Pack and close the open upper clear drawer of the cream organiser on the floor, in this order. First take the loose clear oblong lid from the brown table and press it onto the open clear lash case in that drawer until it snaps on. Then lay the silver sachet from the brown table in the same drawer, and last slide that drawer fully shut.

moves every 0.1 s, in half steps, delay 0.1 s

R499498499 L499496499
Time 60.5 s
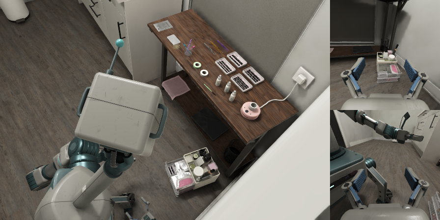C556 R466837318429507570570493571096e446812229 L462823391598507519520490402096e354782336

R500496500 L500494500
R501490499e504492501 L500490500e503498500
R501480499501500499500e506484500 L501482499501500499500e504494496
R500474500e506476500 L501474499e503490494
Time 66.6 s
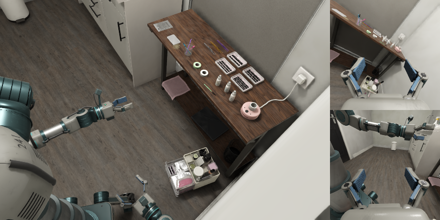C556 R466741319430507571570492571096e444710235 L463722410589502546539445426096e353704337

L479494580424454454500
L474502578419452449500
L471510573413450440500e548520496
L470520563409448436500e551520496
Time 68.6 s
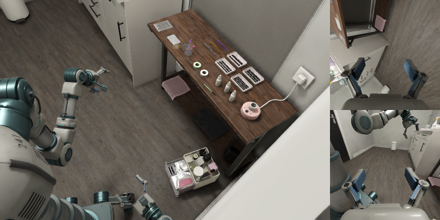C556 R466741319430507571570492571096e444710235 L426727444532578554451562439096e398714341

L439484497471424461500e526498511
L443488490473428462500e523498511
L447490488474430464500e523496511
L452492484475432468500e521498510
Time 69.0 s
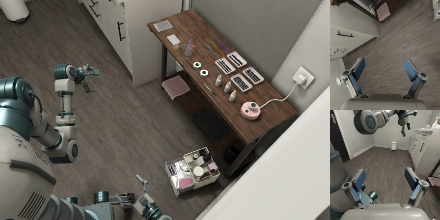C556 R466741319430507571570492571096e444710235 L412725443524582551519548414096e403714343

L457492484477438469500e520496508
L462494482478442471500e517498508
L467494482481448473500e517498508
L471496481483452478500e514498505
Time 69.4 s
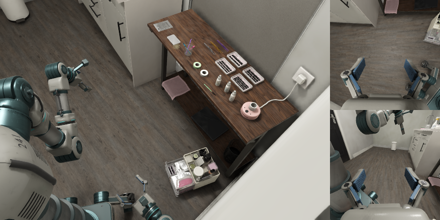C556 R466741319430507571570492571096e444710235 L404724440521585548560527425096e408713345

L476496482486458480500e513498504
L479498482487464485500e513498504
L481498485488470486500e510498504
L487498487491476489500e507498504
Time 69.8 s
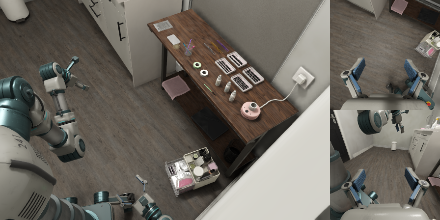C556 R466741319429507571570492571096e444710235 L398724436519588544586507449096e411713346

L490498490494482492500e506498503
L493498493497490494500e503500503
L496496496497496497500e500500503
hold
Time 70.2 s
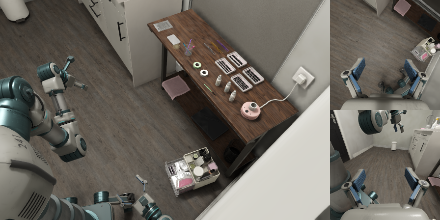C556 R466741319429507571570492571096e444710235 L396724435519588543591500459096e412713346

L499496499500500500500
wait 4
L499494496
hold
hold
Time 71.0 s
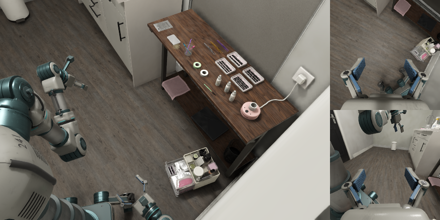C556 R466741319429507571570492571096e444710235 L396724435519588542591500459096e412713347

hold
L499496499 B500501499
B501506497
B502513493
B502521488
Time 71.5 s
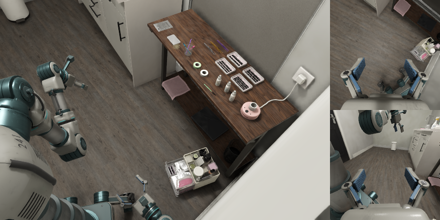C556 R466741319430507571570492571096e444710236 L397723435520588543591500459096e412713348

B503529483
B504536479
B506542476
B506547473
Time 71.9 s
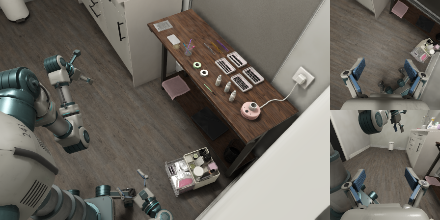C556 R467741325433507573573492568096e440710245 L402723444521588542589500455096e414713359

B507552469
B508557466
B509561464
B510565462
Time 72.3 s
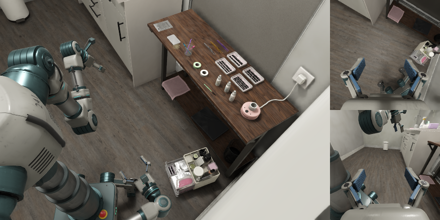C556 R469741343440507580579492560096e436710264 L416723468525588540585500447096e419713380

B510568460
B510570458
B510572457
B511572458
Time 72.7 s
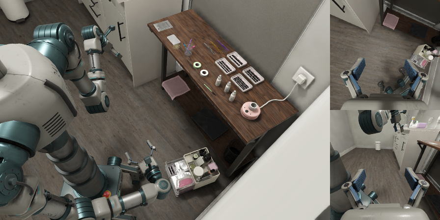C556 R475741364450507586586492550096e432710289 L437724494530588536578500437096e429713405

B511572458
B511571458
B510569459
B510567461
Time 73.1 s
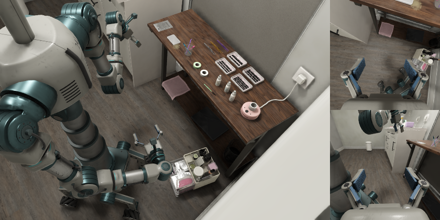C556 R482741383460507591591492541096e431710316 L459724516533588533570500429096e443713432

B509563463
B508560465
B507555467
R497498497500500500500 B507550470
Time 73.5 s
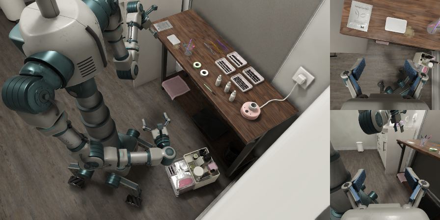C556 R493741403472507596596493529096e433710340 L487724539537589528560500420096e458713454

R497498497 B506544474
B505538478
B504532481
B503524486
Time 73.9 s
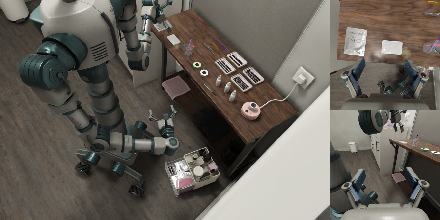C556 R501742415480508598598493521096e436710357 L506724550539589525554500416096e470713468

B502517490
B501510494
hold
hold
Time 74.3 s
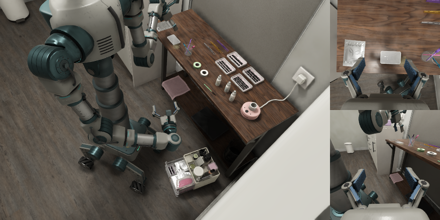C556 R504742419483508598598493518096e437710363 L513724555540589523551500414096e475713473

hold
hold
hold
hold
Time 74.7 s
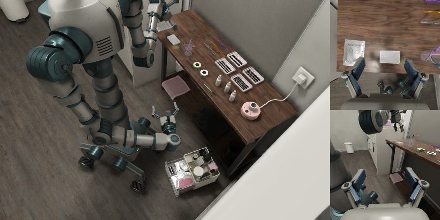C556 R504742419483507598598493518096e437710363 L513723554540588524551500414096e475713473

L501506501
L506514497
L513528493
L515540490
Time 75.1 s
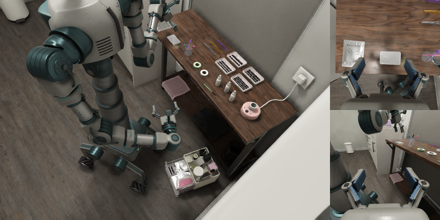C556 R504742419483508598598493518096e438710364 L514725554540588523551500414096e475713473

L520552488
L522558488500498500500
L517552491
L508542494e490500487
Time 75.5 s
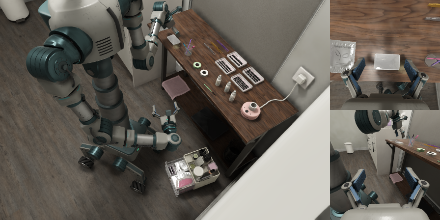C556 R504742419483508598598493518096e438710364 L519737552540589523551500414096e475712467

L501530499
L499518499
L496508499
hold
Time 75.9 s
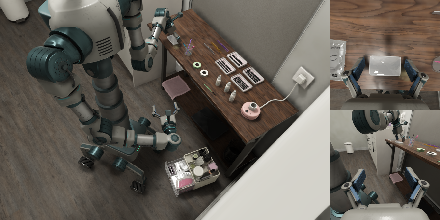C556 R504742419483508598598493518096e437710364 L520744552540589524551500414096e474712465

hold
L499496499
hold
L499500499
L499502499
L499504499
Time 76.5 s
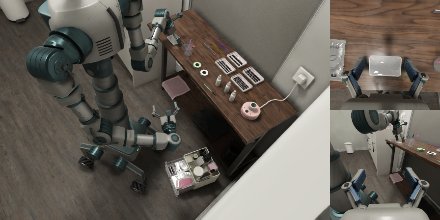C556 R504742419483507598598493518096e437710364 L520745552540589524551500414096e473712465

L497506497
L497506497
L497506500
L497506500
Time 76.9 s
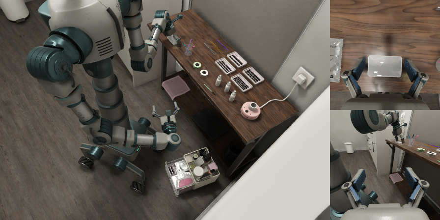C556 R504742419483507598598493518096e437710364 L520747551540589524551500414096e473712464

L499496499
hold
hold
hold
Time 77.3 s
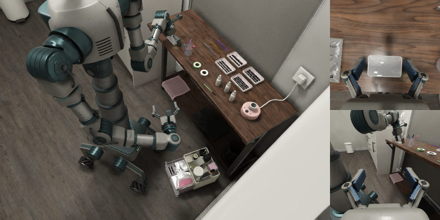C556 R504742419483507598598493518096e437710364 L520747551540589524551500414096e473712464

hold
hold
L496494499500500500484
L494492497
hold
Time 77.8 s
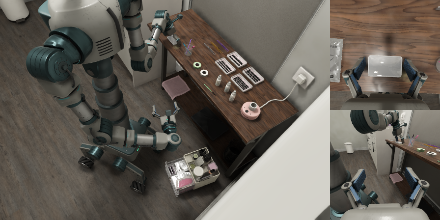C556 R504742419483507598598493518096e437710364 L520746551540589524552500414089e473712464

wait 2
L499500499499500499495
hold
L499498499
L499492499
L499480499
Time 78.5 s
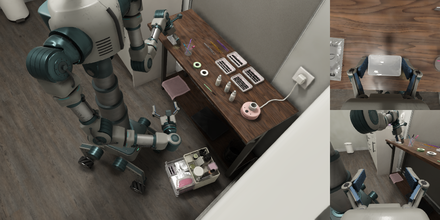C556 R504742419483507598598493518096e437710364 L519746551540589524551500414084e473712464

L500462500
L499452499
L497460500
L497472500
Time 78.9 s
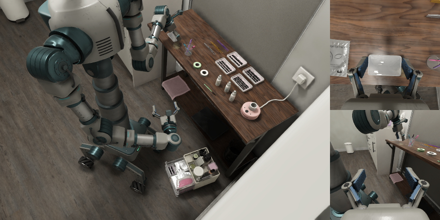C556 R504742419483507598598493518096e437710364 L520739551540588524552500414084e475712465

L499484499
L499492499
hold
hold
Le479506507
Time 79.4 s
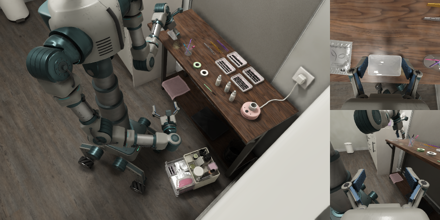C556 R504742419483507598598493518096e437710364 L520736551540589524552499414084e476712466

L499496501e448512522
Le428514534
Le424510538
Le423508542
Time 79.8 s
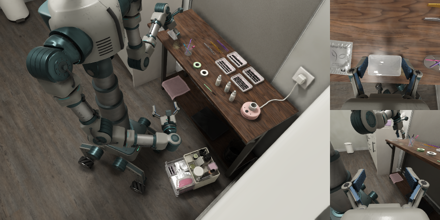C556 R504742419483507598598493518096e437710364 L520736551540589524552500414084e467713470

Le424504546
Le427498549
R499498496500502500500 L496496496501502499500e433494546
R503502489499506501500 L491494492501508499500e445492531
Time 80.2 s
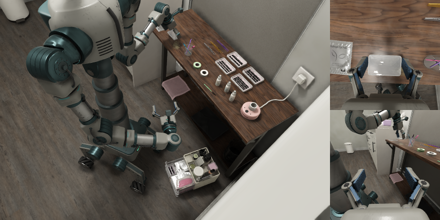C556 R504742419483507598598493518096e437710364 L520736551540589524552500415084e451714480

R507506479494514503500 L483492483500514497500e454492513
R512510464492522506500 L473490471500524494500e448488499
R516516454490530507500 L464488462500530494500e439484491
R520518447489534509500 L460486458500534494500
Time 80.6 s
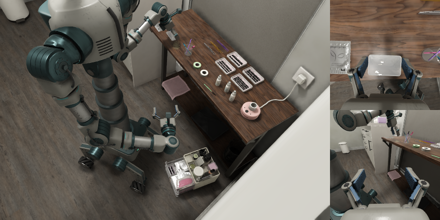C556 R506743415492511599600496508096e434711362 L517736548544588520543499410084e439712484

R522518446489534509500 L460488455500536494500
R522518446489534509500 L463490455501536493500
R520520447489536509500 L465490455500536492500
R522520446487536507500 L468492452498536493500
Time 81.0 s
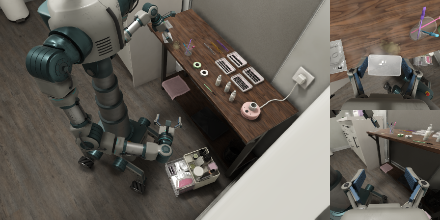C556 R511748404516519597599502484096e426712359 L508733539551586509518499402084e426707481

R520518447487534507500 L472496448500536494500e448472497
R520518447489534509500 L477500447500536494500e442466508
R520518445487536510500 L481502445497536494500e439460519
R520518445486536509500 L486504442497536494500e440456531
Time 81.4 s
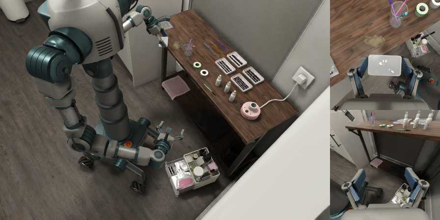C556 R515752393535528589592505462096e419712357 L503733529555583497495499400084e414701479

R520518447487534507500 L493508438497536494500e444456540
R522520446489534509500 L502512435497536494500e453460549
R522520446489536509500 L509516431496536493500e470472549
R520518445487536507500 L517522425496536493500e485482555
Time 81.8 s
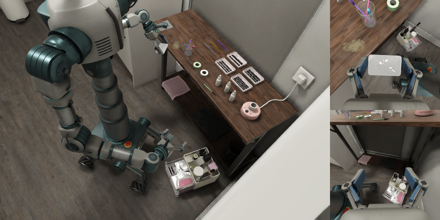C556 R520757380556540573577507437096e414712357 L501735515555581479466499406084e402692487

R519518446487534507500 L526526422494536494500e504498548
R522518446487534510500 L530530420494536494500e525516532
R522520446487534510500 L534532416494536494500e534528519
R520518447487534507500 L537532416497536494500
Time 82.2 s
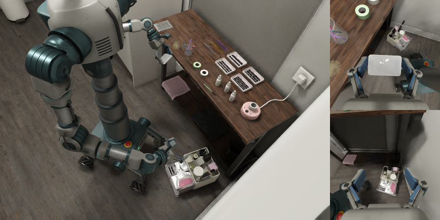C556 R524762368569550552558504419096e412713358 L506741498551577462443498418084e403691496

R518516453489532506500 L535532415497536494500
R511510466492522506500 L533534415496534496500
R505504480496514504500 L531536410497534497500
R503500491 L530536409501534499500
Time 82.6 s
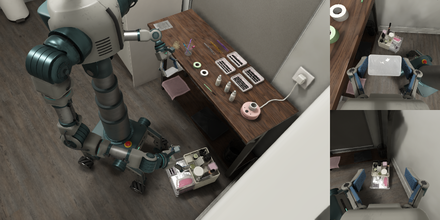C556 R528765358576557533540501408096e412713361 L514748479542574447423498436084e412699498

L528536408503532500500
L525538405504530499500
L521538406507526501500
L518540406510524501500
